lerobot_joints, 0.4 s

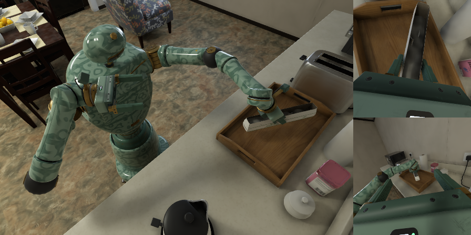R joints 102 39 -34 133 -132 77 24, 436 -48 369, 58 81 -7, 81 -59 -1, 110. L joints 120 27 -108 51 -144 102 51, 734 398 102, 32 55 -77, 87 -49 1, 47. Torso joints 215. Camera 852 -238 796, -48 38 -79, 68 73 -6
{"right_j1.pos": 101.5, "right_j2.pos": 39.5, "right_j3.pos": -34.2, "right_j4.pos": 133.0, "right_j5.pos": -131.7, "right_j6.pos": 76.7, "right_j7.pos": 23.6, "right_grip.pos": 100, "left_j1.pos": 119.7, "left_j2.pos": 27.5, "left_j3.pos": -107.8, "left_j4.pos": 50.6, "left_j5.pos": -143.8, "left_j6.pos": 102.4, "left_j7.pos": 51.5, "left_grip.pos": 43, "t1.pos": 214.8}

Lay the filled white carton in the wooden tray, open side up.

{"right_j1.pos": 101.5, "right_j2.pos": 39.5, "right_j3.pos": -34.2, "right_j4.pos": 133.0, "right_j5.pos": -131.6, "right_j6.pos": 76.7, "right_j7.pos": 23.7, "right_grip.pos": 100, "left_j1.pos": 116.7, "left_j2.pos": 28.6, "left_j3.pos": -107.1, "left_j4.pos": 50.1, "left_j5.pos": -144.3, "left_j6.pos": 99.0, "left_j7.pos": 53.5, "left_grip.pos": 41, "t1.pos": 214.9}
